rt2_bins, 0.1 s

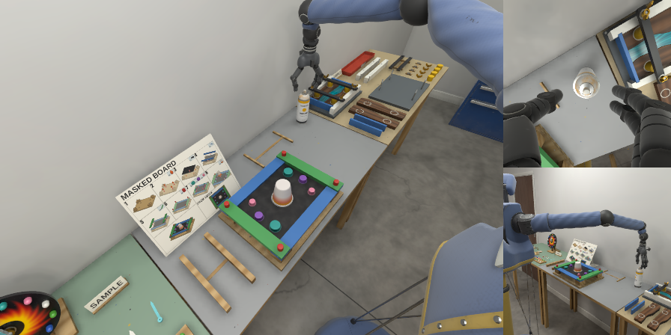R 811 -848 1108, 0 0 -100, -66 -75 0, 85, tips 0 -55 177, 15 53 178, -15 53 178. Base. Camera 375 257 1773, 41 -53 -74, -83 -55 -7

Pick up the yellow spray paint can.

0 128 128 116 130 128 126 125 128 125 128 128 130 128 128 130 128 128 128 128
